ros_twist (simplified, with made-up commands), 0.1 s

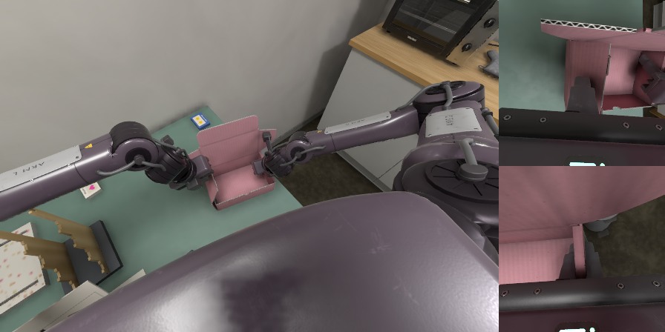R 445 -242 845, 52 -4 -85, -7 -100 0, 9. L 424 -24 952, 20 -30 -93, -7 -95 30, 0. Base. Head -26 60. Camera 112 -28 1514, 45 -22 -87, -43 -90 0

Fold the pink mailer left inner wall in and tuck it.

right_twist: {linear: {x: 0.000, y: -0.004, z: -0.001}, angular: {x: 0.00, y: 0.00, z: 0.00}}
right_gripper: {position: 0.000}
left_twist: {linear: {x: 0.028, y: -0.050, z: -0.064}, angular: {x: 0.27, y: -0.28, z: 0.10}}
left_gripper: {position: 0.040}
cmd_vel: {linear: {x: 0.000, y: 0.000}, angular: {z: 0.00}}
head: {pan: 0.00, tilt: 0.00}
